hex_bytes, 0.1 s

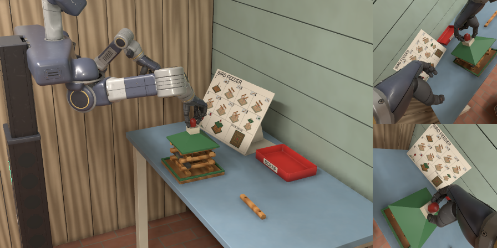R 33 807 1866, 0 100 0, 62 0 78, 33, tips 15 22 125, 24 70 125, 6 71 126, -10 40 66, -22 39 59. L -139 723 2052, 0 100 0, -100 0 -7, 60, tips 15 -9 125, 24 -84 126, 6 -85 125, -10 -40 66, -21 -39 60. Base. Camera 1021, 0 40 92, 100 -1 0

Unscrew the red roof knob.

8008008008028049F1A5A8008008008008008008008008008008008008008008008008008008008008005F7800800800800800800800800800800800800800800800800800800
